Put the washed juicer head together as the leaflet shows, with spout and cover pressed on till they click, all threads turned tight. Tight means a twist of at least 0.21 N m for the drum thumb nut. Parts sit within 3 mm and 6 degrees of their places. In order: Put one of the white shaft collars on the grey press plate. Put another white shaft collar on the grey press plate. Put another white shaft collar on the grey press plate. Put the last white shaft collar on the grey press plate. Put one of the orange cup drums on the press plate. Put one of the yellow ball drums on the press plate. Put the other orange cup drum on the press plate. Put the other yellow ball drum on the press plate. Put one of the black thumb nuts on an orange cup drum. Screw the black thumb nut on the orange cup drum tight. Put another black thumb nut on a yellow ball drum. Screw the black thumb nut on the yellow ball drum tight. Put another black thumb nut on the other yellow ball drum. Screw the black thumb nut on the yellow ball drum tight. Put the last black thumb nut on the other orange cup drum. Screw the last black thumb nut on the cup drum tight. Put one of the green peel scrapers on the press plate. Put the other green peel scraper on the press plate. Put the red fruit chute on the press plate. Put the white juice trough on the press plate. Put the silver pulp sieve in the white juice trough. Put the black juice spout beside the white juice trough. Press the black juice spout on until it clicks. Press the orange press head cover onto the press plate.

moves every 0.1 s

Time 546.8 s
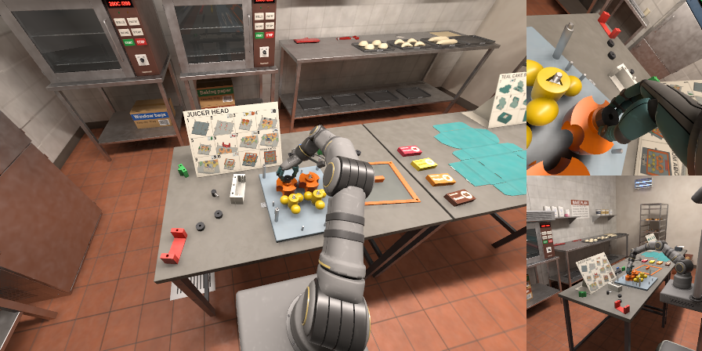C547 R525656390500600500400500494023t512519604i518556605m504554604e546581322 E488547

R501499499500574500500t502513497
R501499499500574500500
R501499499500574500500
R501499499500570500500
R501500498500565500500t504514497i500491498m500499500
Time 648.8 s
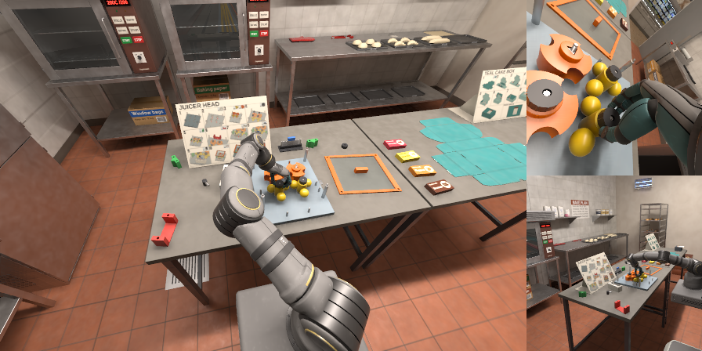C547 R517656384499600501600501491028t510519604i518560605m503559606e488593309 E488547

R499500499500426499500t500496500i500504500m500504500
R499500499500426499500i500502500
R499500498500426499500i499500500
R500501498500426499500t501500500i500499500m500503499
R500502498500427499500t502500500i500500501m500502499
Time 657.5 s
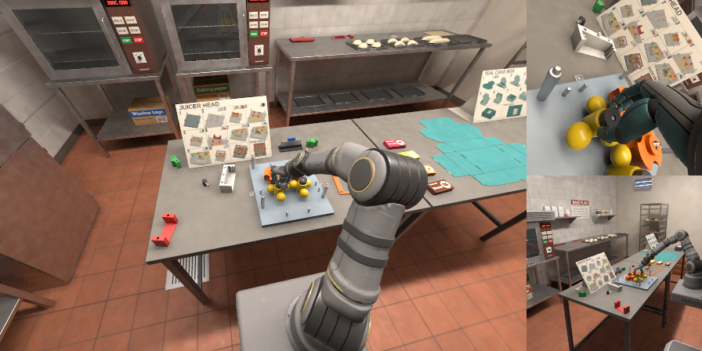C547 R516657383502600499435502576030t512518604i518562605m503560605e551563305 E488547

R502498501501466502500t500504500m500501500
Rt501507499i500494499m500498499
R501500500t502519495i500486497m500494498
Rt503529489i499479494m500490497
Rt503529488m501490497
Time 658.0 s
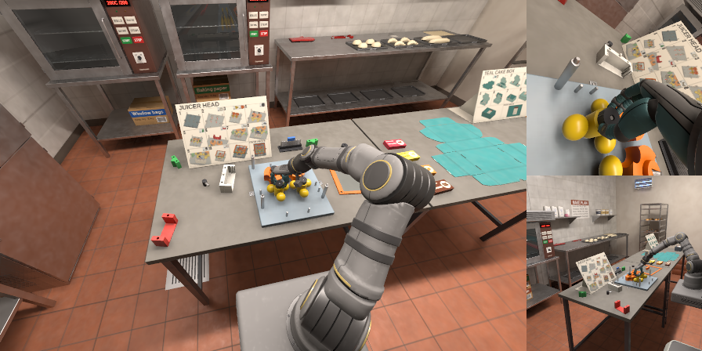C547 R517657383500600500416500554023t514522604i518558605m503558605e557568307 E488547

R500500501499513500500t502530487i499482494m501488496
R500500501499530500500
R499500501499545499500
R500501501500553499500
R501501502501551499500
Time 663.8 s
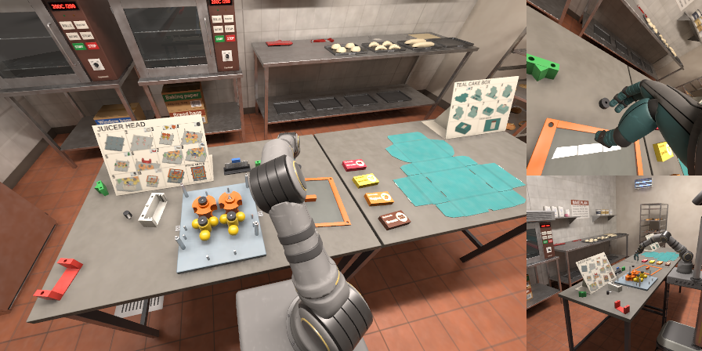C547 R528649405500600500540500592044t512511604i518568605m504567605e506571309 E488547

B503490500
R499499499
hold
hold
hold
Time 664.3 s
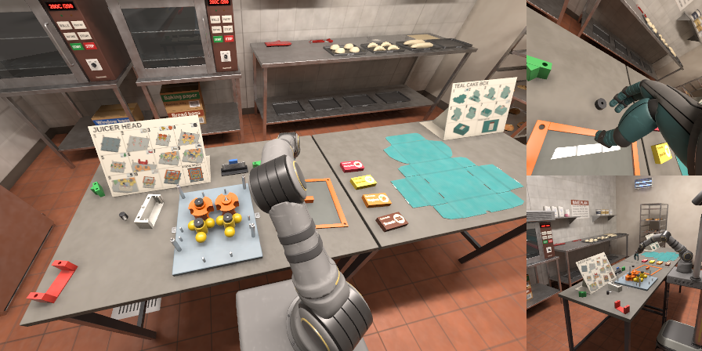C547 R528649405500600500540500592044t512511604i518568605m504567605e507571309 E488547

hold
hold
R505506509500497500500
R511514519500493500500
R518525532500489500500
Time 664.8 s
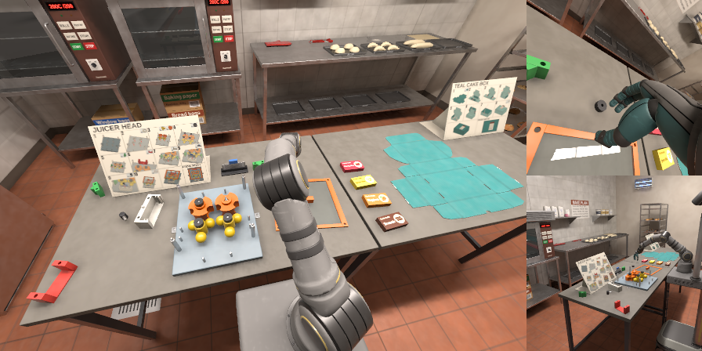C547 R530651408500600500536500593044t512511604i518568605m504567605e509572311 E488547

R524533541500486500500
R527537546501484500500
R527539546501484501500
R522537536501487501500
R515533525501491501500
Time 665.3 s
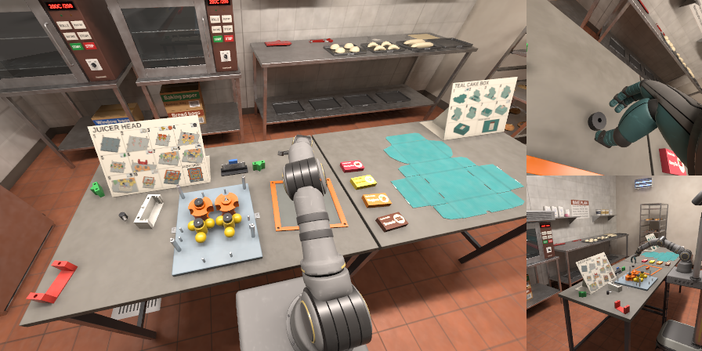C547 R539666424500600499518501598044t512511604i518568605m504567605e524587326 E488547

R508523513
hold
hold
hold
hold
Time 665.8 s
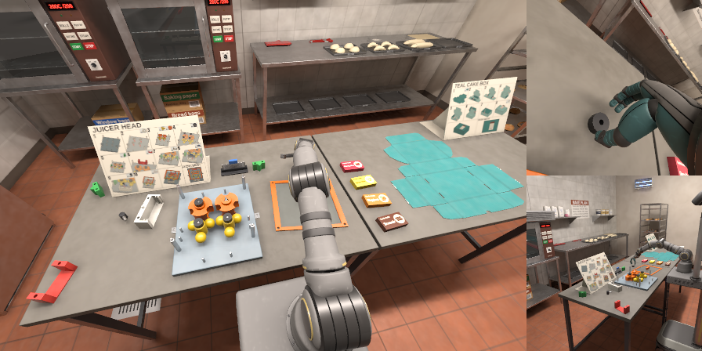C547 R540670426500600500515500599044t512511604i518568605m504567605e528592329 E488547

R500506500t500503500i500497500m500497500
R500512499t500505500i500495500m500495500
R500517499
R500517499t500504500i500495500m500495500
R500512500t500504500i500495500m500495500
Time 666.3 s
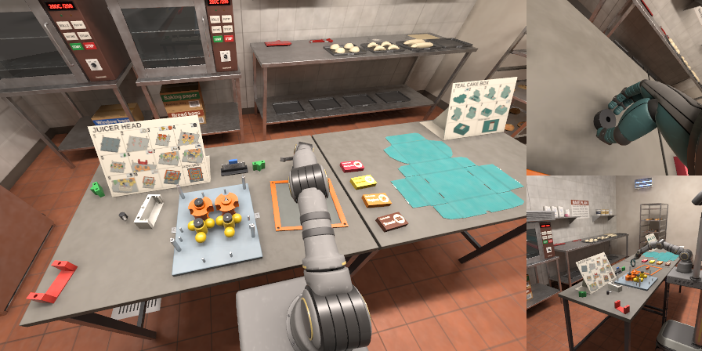C547 R540675426500600500515500599033t512516604i518562605m504561605e528595330 E488547

Ri500495500m500495500
Rt500503500i500495500m500495500
Rt500503500i500495500m500495500
Rt500499500i500499500m499500500
Rt501504499i500499499m500500499
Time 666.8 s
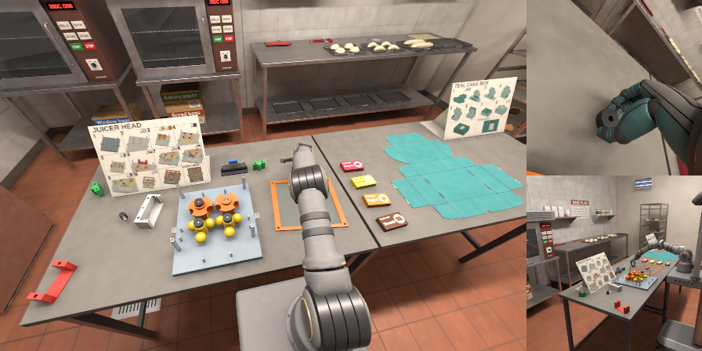C547 R540676426500600500515500599027t512517604i518557605m503557605e528596330 E488547

Rt501509498i500497499m500499499
R501499500t501512498i499494499m500497499
R501492500t501510498m500497499
R501485500i499493498m500496499
R500480500i500492498
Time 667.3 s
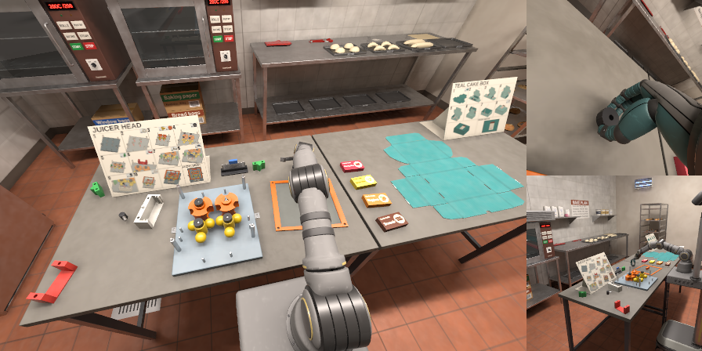C547 R540674426500600500515500599025t513520604i517557605m503557605e528595330 E488547

R500480499t500509498
R500485500
R500491500
R500496500
hold
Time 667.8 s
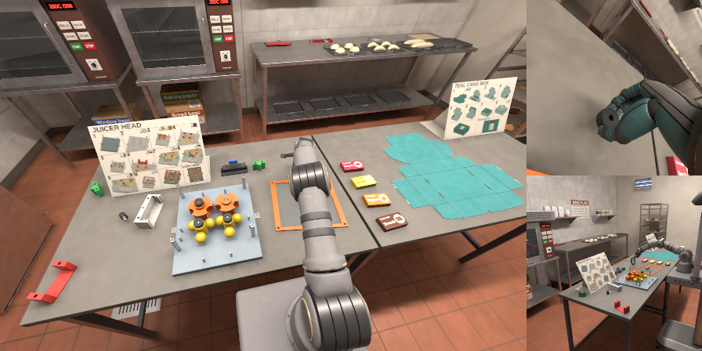C547 R540669426500600500515500599024t513520604i518557605m503556605e528592329 E488547

hold
hold
R489495496500495500500
R475489491500490500500
R458482485500484500500
R446477479500480500500
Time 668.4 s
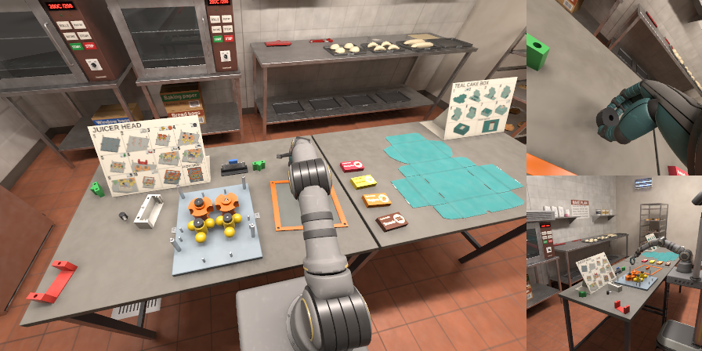C547 R532666423500600500504500600024t512520604i518557605m503556605e527588327 E488547

R440474474500477500500
R437473470500475500500
R437472467500474500500
R438472464499474500500
R440472461499474500500
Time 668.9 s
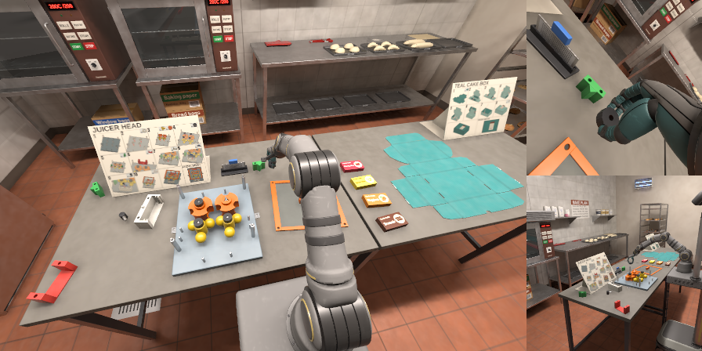C547 R510657413500600501475499597024t512520604i518557605m503556605e525574319 E488547

R441473458499474500500
R443474456500474500500
R445476453500474500500
R447481450500474500500
R449487447499474500500
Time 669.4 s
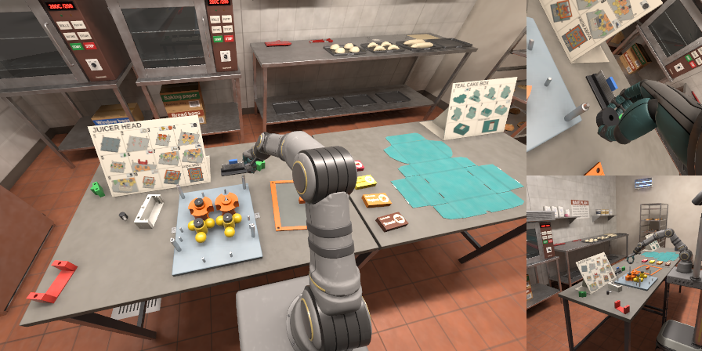C547 R485647394501600501440500580024t512520604i518557605m503556605e526564309 E488547

R452493445499474501500
R454497443499474501500
R458500443499474501500e501489485
R463504445500476500500
R472512456500481500500
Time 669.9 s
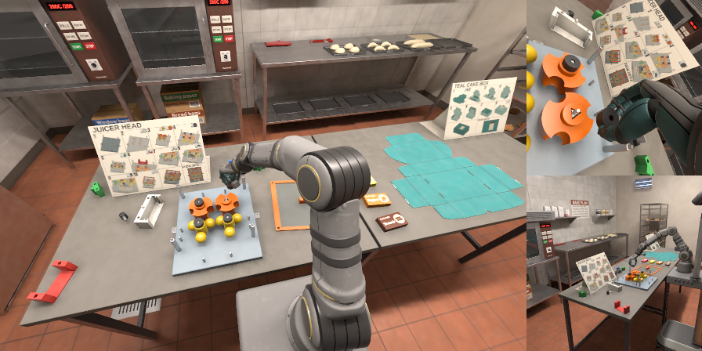C547 R468646372500600501417500555024t512520604i518557605m503556605e526559303 E488547

R482518470500487500500
R491517484
hold
hold
hold
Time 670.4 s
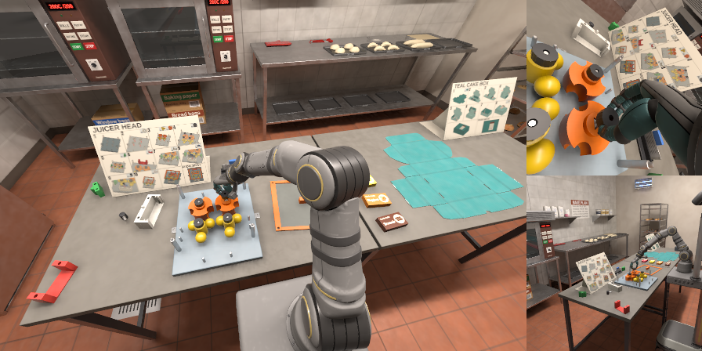C547 R465651366500600501412500548024t512520604i518557605m503556605e527560303 E488547

hold
R500501500499500500500
R500502500
R500506500
R500509500
R501512500
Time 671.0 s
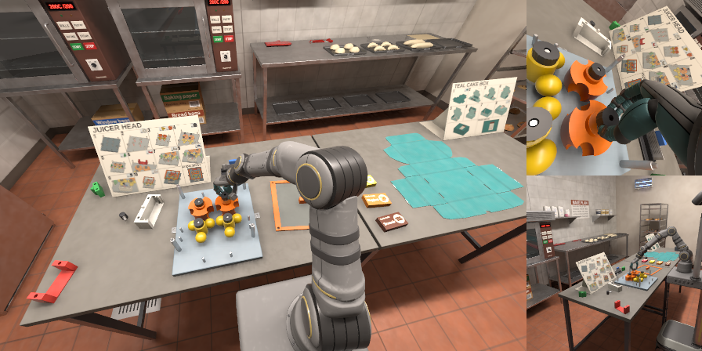C547 R464653366500600500412500548024t512520604i518557605m503556605e526560304 E488547

R501512500
R501509500
hold
hold
hold
R500502500500514500500t500511498i499492498m501496499
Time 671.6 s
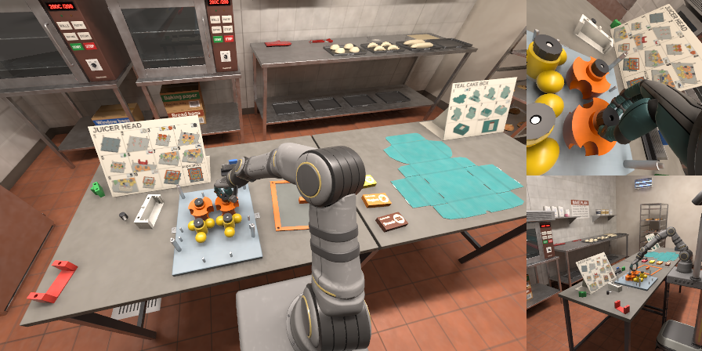C547 R464656366500600500412500548024t512520604i518557605m503556605e527562306 E488547

R500502500500527499500t501512498
R500502500500539499500i499491498
R501502500500542500500t502513497
R501502500500541501500e449497461
R501502500500540501500e446504459
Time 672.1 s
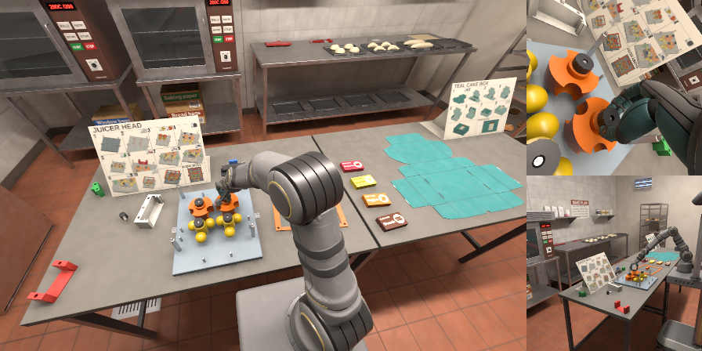C547 R464656366501600499441501581024t511520604i518557605m504557605e513558296 E488547

R501502500500540500500
R501502501500547499500e432523450
R501501501501555499500
R501499501502564499500t503511498i500490497m500495499
R500497501503570499500
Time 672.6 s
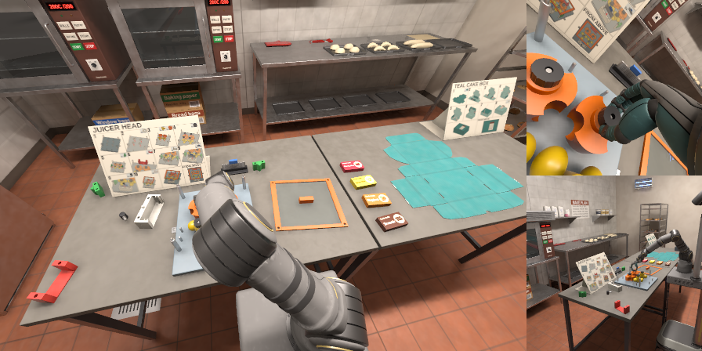C547 R465657366500600497501503600024t512521604i518557605m504556605e488567278 E488547

R500497501503573499500
R499498500502574499500
R500498500502574499500
R500499500501574499500
R500499500501574499500
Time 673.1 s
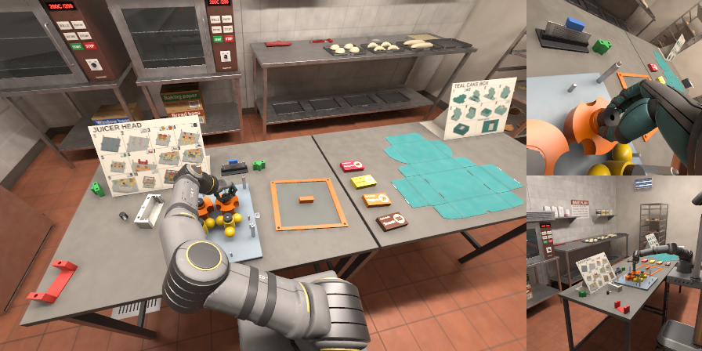C547 R465656367499600499584501554024t511520604i518556605m503556605e473591279 E488547

R500499500500574499500t504513497i499492498
R501499499500559499500
Rt505511498
R501498500500501499500t502504499i500496499m500498499
R501498501500468500500t499499500i500499500m500501500
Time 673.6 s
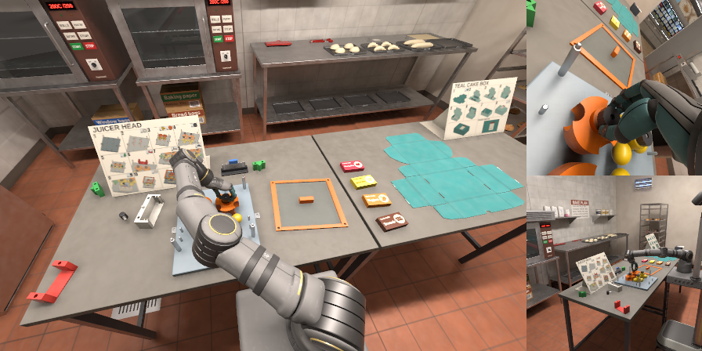C547 R465656366500600500600500490024t512520604i518557605m503557605e477601298 E488547

R500498501500443500500t499499500i500501500e484473441
R500499500500430500500t499498500i500501500m500502500
R501499500500425499500t499498500i500502500m500502500
R501499500500423499500t499496500i500503500m500503500
R501499499501423499500t500497500m500503500
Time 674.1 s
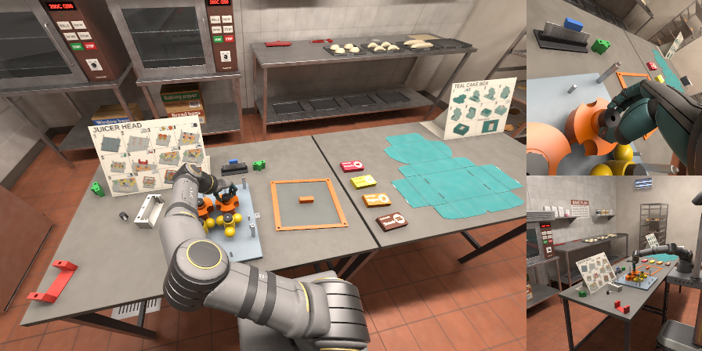C547 R465656367499600499573501569030t510517604i518561606m503560606e474588276 E488547

R502500498501423499500m500503500
R502501498501428500500
R501501498501435500500t501500500
R499500499501441501500
R498497500501448501500t502500501i500501500e570465548
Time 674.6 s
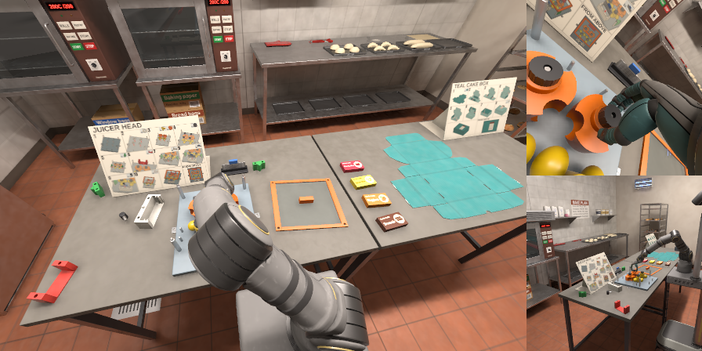C547 R465658366501600498487502599035t511516604i518563606m503563606e493564282 E488547

R498495500502453501500
R499494501502458501500t501500500e563488543
R500494502501460501500e559495540
R500495502500455501500e556504541
R500495502500449501500e553512542
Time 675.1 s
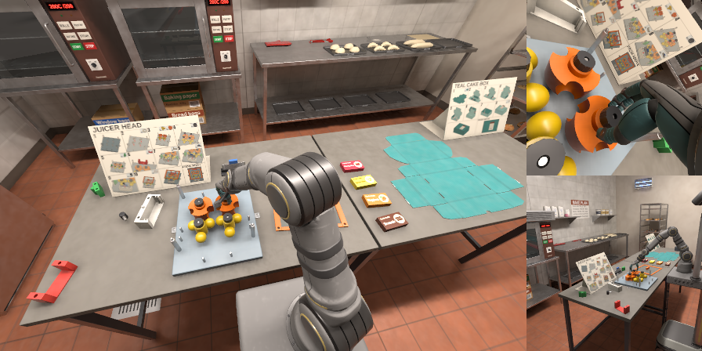C547 R465657366502600500433502575035t512516604i518564606m503564606e516559298 E488547

R500496502500441502500e547520543
R500496502499434503500e536528544
R500497501499428503500
R501498501498425502500
R503500501499424501500
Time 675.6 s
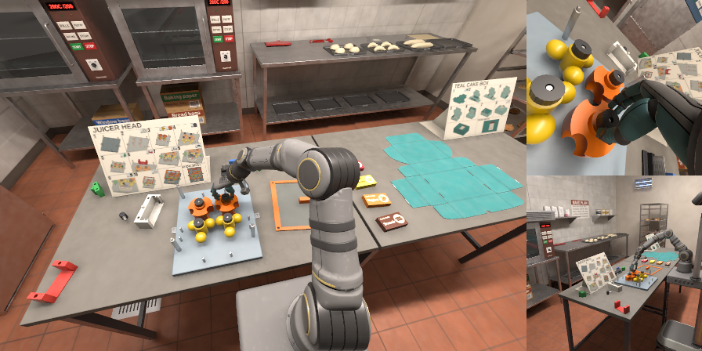C547 R464656366501600501400501496036t513515604i518564606m503564606e529569315 E488547

R504501501499424501500
R504502501499424500500t499500500i500494500m500494500
R503502500499424499500
R503501500499435499500i500494499m500494499
R503501499499456499500i500496499
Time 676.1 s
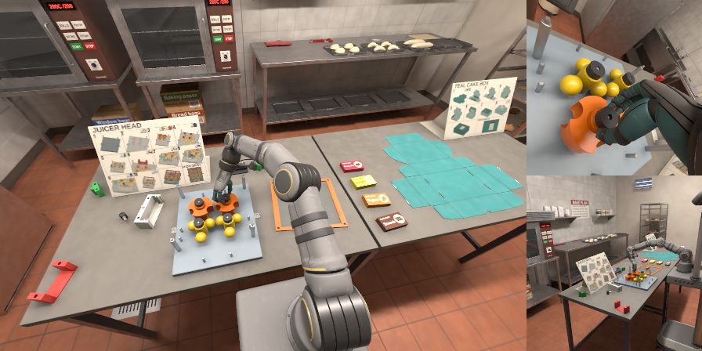C547 R464656366499600501451500413031t512515604i518559606m503558606e518592327 E488547

Rt501505499
Rt501510499i499494499m500498500
R502500500500508499500t501514498i499491498m501497499
R501500500500531500500t501511498
R500500500500553500500t501512498i500489498m500495499
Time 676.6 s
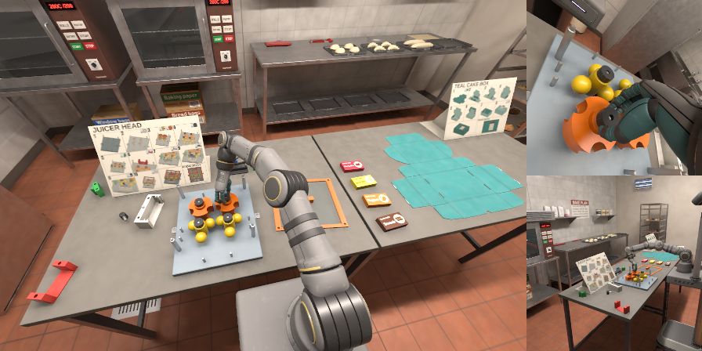C547 R465656366500600500460500409024t512520604i518557605m504556605e515595327 E488547

R500500500500568500500m500495499
R500500500499575500500
R501500500499577500500
R501500500500577500500e517446460
R501500500500577500500t503514496i499492497m500498499
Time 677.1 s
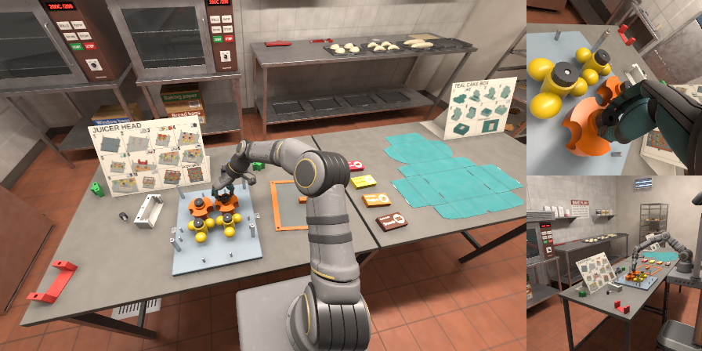C547 R464656366501600500402501480023t511518605i518555605m503554605e529573318 E488547

R502500500500575500500
R502501500500570500500
R502501500501565500500
R501500499501556500500
R501500499501548501500t504511498m500496499
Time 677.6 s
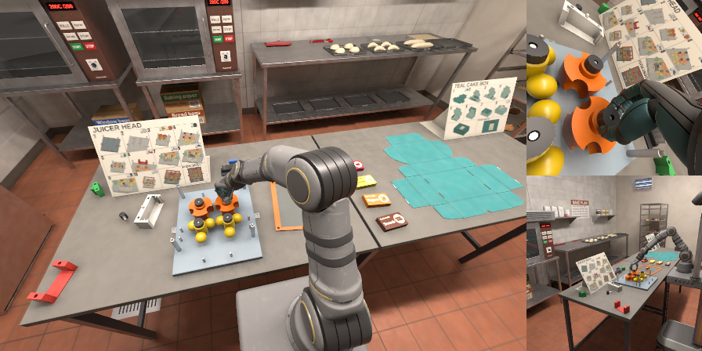C547 R465656366501600499426502567023t511521603i518557605m503556605e520560301 E488547

R500500500501542501500e445498458
R500500500501540500500
R500501500500543499500e436515452
R499500500501547499500e433525450
R499499500501553498500
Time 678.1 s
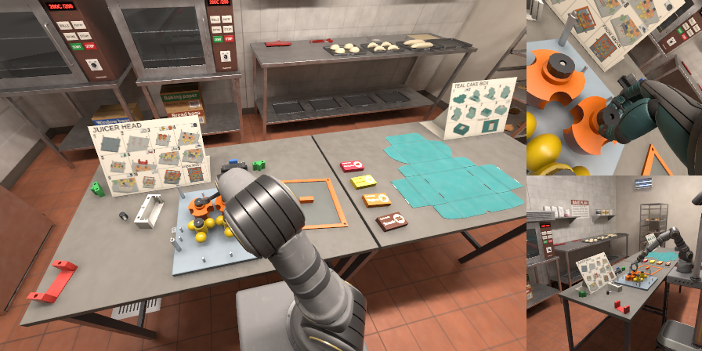C547 R465656366499600498476502597023t512521604i518557605m503555605e498561285 E488547

R499498500502560498500
R499498501502567498500
R498498501502572498500
R498498500502575498500
R498499500501576498500
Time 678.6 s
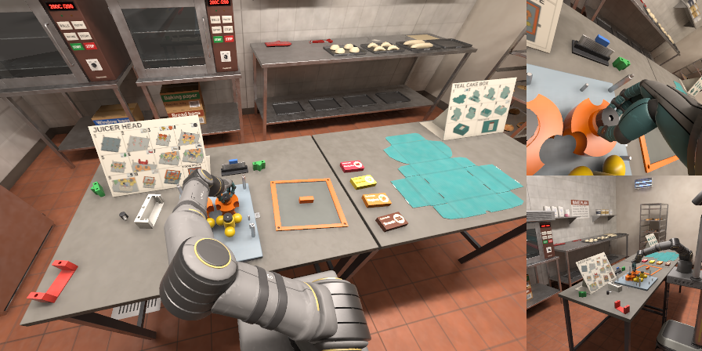C547 R465656367498600499560502580023t512519604i518556605m503554605e476582275 E488547

R499499499500576498500t504513497
R499499499500576498500
R500499499499571498500
R500499499499551497500
hold
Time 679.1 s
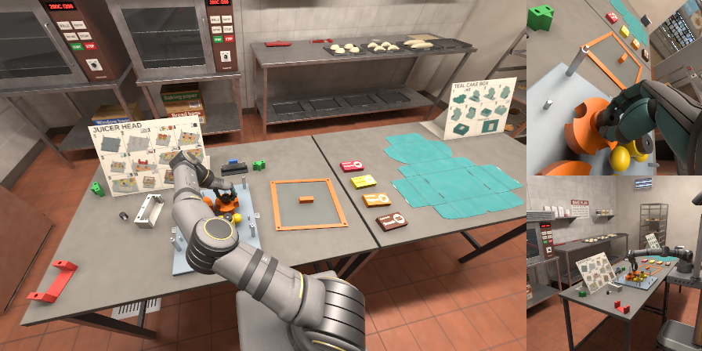C547 R465656367499600501600501495023t511520604i518556605m503556605e476600296 E488547

Rt507512497
hold
hold
hold
Rt504509498i499493498m501497499
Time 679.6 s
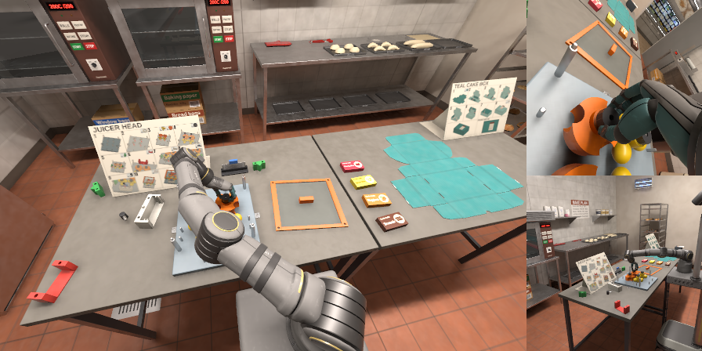C547 R465656366500600500599500485024t512519604i518557605m503555605e478602300 E488547

Rt501503500i500498500m500499500
R500500501t500499500i500501500m500501500
Rt500499500i500501500m500502500
Rt500498500i500502500m500502500
Rt501498500i500502500m500502500
Rt501496500i500504500m500503500
R500500500500500500500t500498500i500503500m500503500
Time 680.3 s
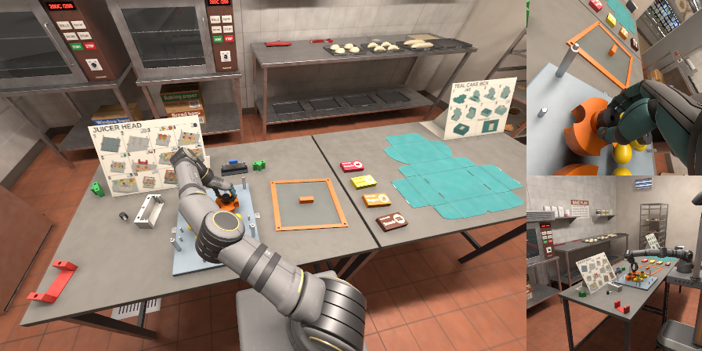C547 R465656366501600500599500485031t512516604i518560605m503559605e478602300 E488547

hold
R501499500t500501500i500501500m500503500
R501499500500495500500i500501500
R501499500500475501500t501500500m501502500
R500499500500453501500
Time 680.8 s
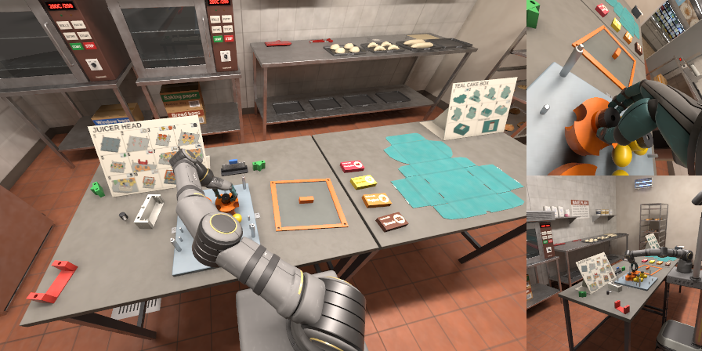C547 R465656367500600500600500497034t512516604i518563606m503563606e477601298 E488547

R500499499500435500500e485465433
R501499498500427499500
R502499498500424499500
R502499499500423499500
R502500498501423499500
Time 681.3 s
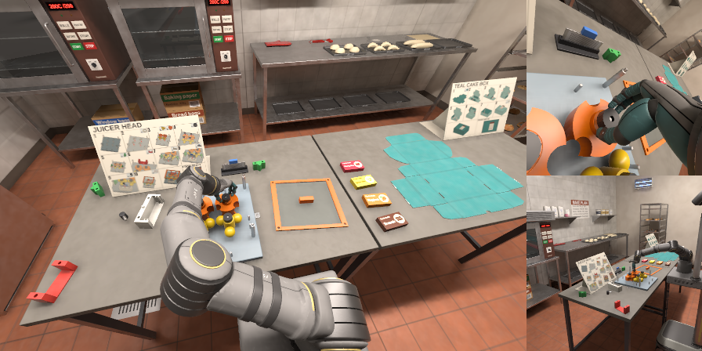C547 R465656367499600499559501581035t513516604i518563606m504563606e475584276 E488547

R501501498501425499500
R500501498501431500500
R500500499501438500500
R499499499501444501500
R499496500501451501500e566471546
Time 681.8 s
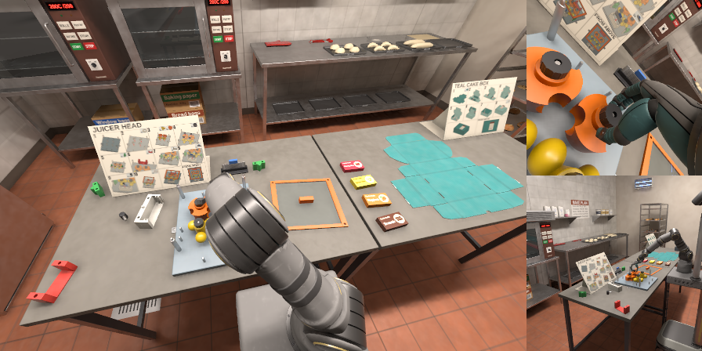C547 R465658366501600498475502597036t513515604i518564606m504564606e495563283 E488547

R499495501501457501500e564482544
R500494501501460501500e560491541
R500495502501460501500e559498540
R500496501501455501500i500498499e558506541
R500496501500449502500i500499500e555514542
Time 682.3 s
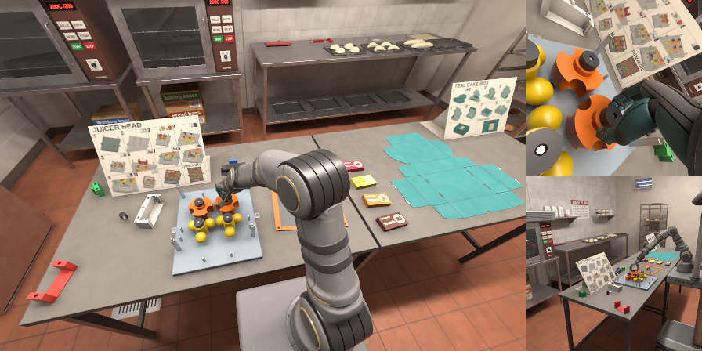C547 R465657365503600500427502568035t513515604i518563605m504563606e518559300 E488547

R500496501500442502500
R500496502499434503500
R500497502499428503500
R501498502499425502500
R503500501499424501500
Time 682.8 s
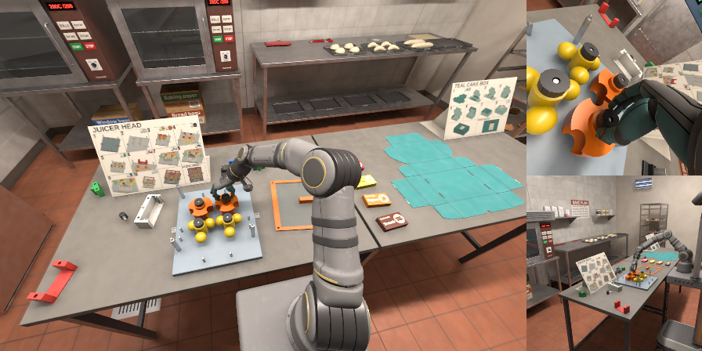C547 R464656366500600501401501484035t513515604i518563606m504563606e532570316 E488547

R503501501499424500500
R503501501499424500500t500505501i500494500m500494500
R503501501499424500500t500509501
R503501500499437499500t500505500i500494500m500494500
R503501499499459499500t500501500i500499500m500494500
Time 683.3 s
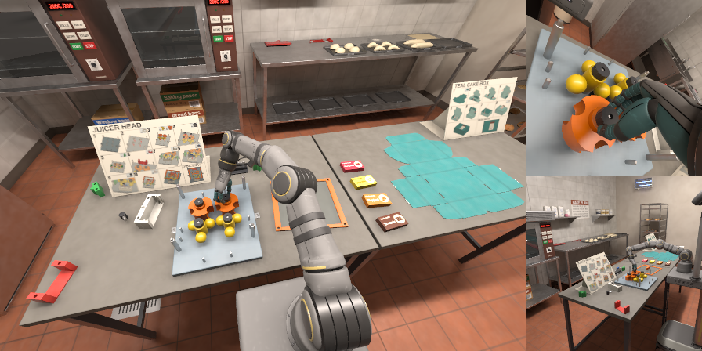C547 R465656366499600500458500409027t513520605i518560606m504558606e519593328 E488547

Rt500505498i500494498m500498499
Rt500511497i500491497m500498498
R502500500500510500500t501515496i500489497m500497498
R500499500500533500500t501512497i499492498
R500499499500555500500t501509498i499494499
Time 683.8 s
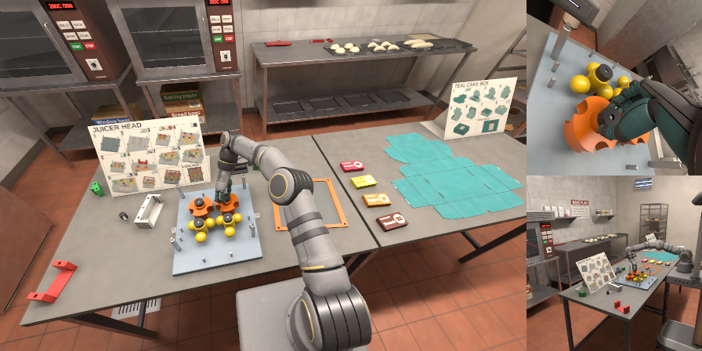C547 R465656366500600500452500412024t513521604i518558605m503558605e517595328 E488547

R500499499500568500500i499493499
R500499499500574500500t501510498
R500499499500576500500t500509498m500497499
R500500500500577500500t500511497
R501500500500577500500t500513497
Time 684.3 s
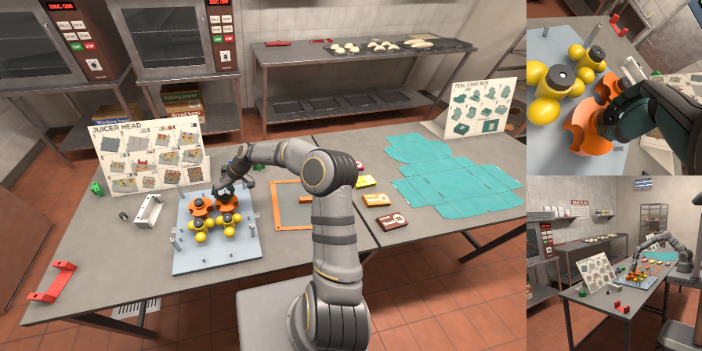C547 R464656366501600500400501492025t512519604i518557605m503557605e532573319 E488547

R501500500500574500500t501515496i499493498
R502500500500568500500t502515496m501497499
R502501501501562500500
R501500501501554500500t504514497i500492498
R501500501501547501500m500495499
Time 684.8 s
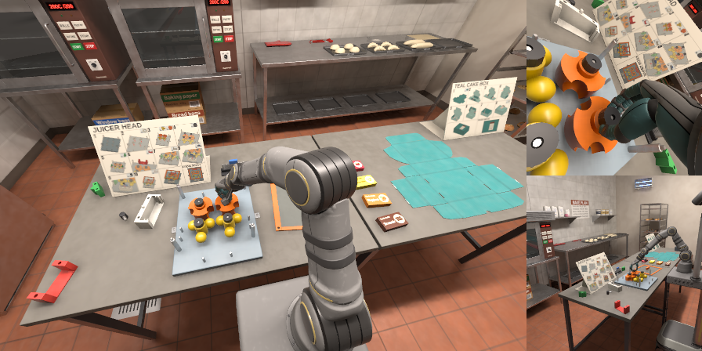C547 R465656366501600499430502571024t512522604i518558605m504558605e522560302 E488547

R501500501501541501500
R501500501501538500500e444503458
R500500500501540499500
R500500501501545499500t501512497i499490497e436521452
R500499501501549498500
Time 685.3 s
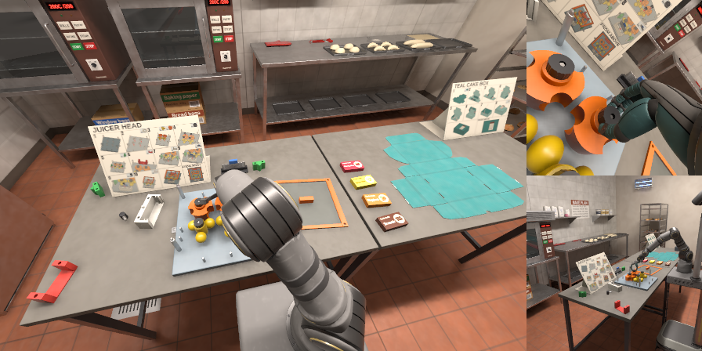C547 R465656366499600498479502598024t513522604i519558605m503558605e500561286 E488547

R500499502501557498500
R500498502501565498500
R500498501502571498500
R500498501502574497500
R500498500501576497500
